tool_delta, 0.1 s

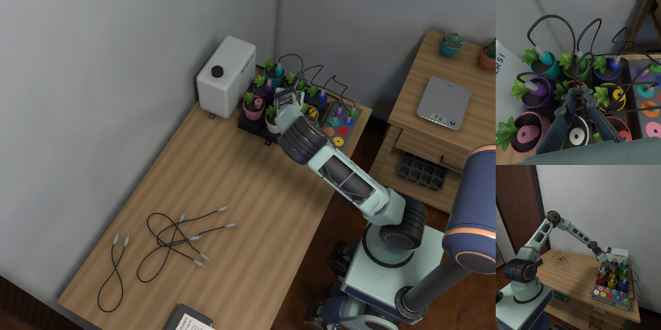R 164 1366 1063, 13 76 63, 98 1 -21, 12. Base. Camera 1511, 0 87 50, 100 0 0

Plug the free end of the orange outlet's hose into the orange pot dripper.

R501500498500501500512 B500500500
